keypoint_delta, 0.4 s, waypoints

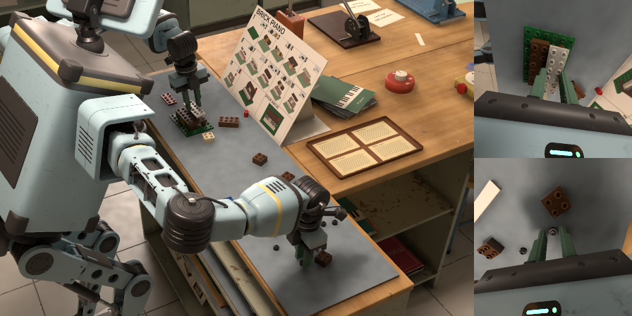R 161 1163 1043, 0 100 0, 46 0 -89, 24. L -140 1120 1650, 12 99 -3, 86 -9 50, 25. Base. Camera 1993, 0 63 78, 100 0 0

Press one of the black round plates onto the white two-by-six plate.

R500500500 L501503499480502488521498512
